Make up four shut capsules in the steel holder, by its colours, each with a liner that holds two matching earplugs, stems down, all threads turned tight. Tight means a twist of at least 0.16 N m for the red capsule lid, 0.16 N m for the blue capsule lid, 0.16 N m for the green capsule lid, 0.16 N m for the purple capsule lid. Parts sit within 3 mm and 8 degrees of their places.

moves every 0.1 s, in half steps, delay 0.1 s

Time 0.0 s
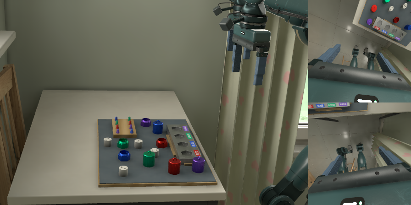C520 R574589630500600500470500595110e584545704 L563582537500600500470500595110e629540504

hold
B504500499
B513501495
B525503490
B538504485
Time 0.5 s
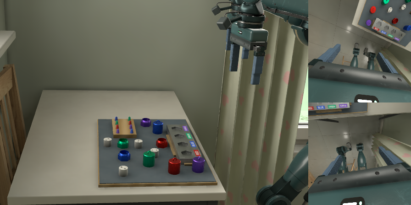C520 R571589629499600500471500596110e582545704 L560582537499600500471500596110e627540503

B550505482
B558506479
B563506477
B566506475
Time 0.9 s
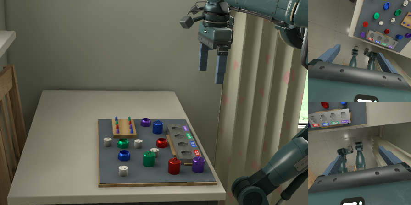C520 R552589627500600500476500597110e569545701 L536582536500600500476500597110e604539498

B566506475
B563506476
B557505479
B549505481
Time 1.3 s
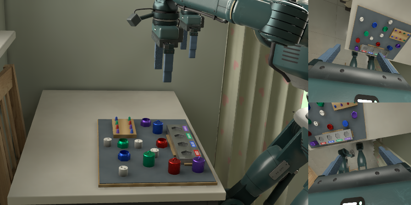C520 R528589626500600500483500599110e551545698 L505583536500600500483500599110e570540494

B539504485
B527503490
B514501495
hold
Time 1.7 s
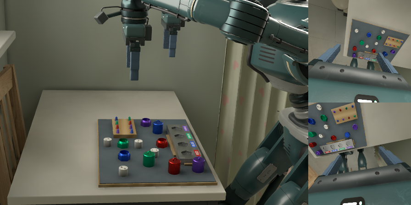C520 R514589626500600500487500599110e538545697 L488583537500600500487500599110e548540492

hold
hold
hold
hold
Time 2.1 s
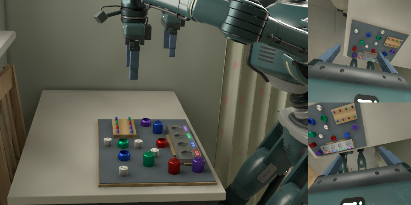C520 R515589626500600500487500599110e538545697 L489582537500600500487500599110e548539492

hold
R500502500
R497508499
R495518498
R489532497500498500500
